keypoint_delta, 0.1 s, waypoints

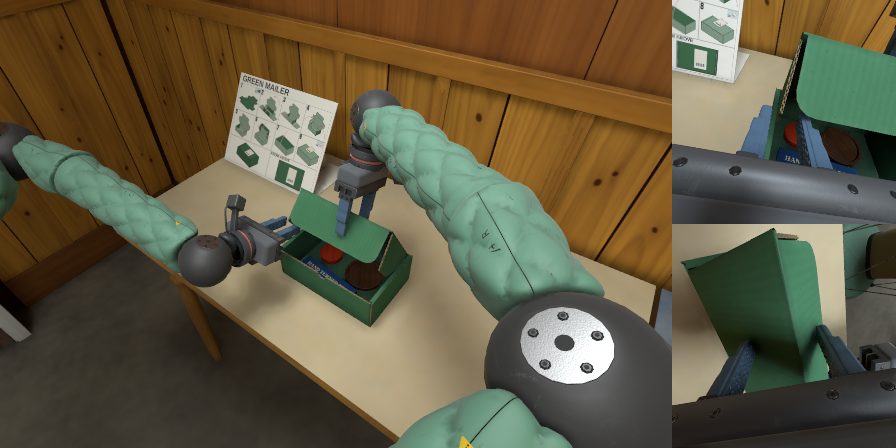R 21 519 552, -19 94 -27, -57 -33 -75, 70. L -114 558 587, 57 34 75, 80 0 -60, 28. Base. Camera 697, -2 69 73, 100 2 0

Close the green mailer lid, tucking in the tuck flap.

R501501501497499497502502503 L480477509520547454473525512
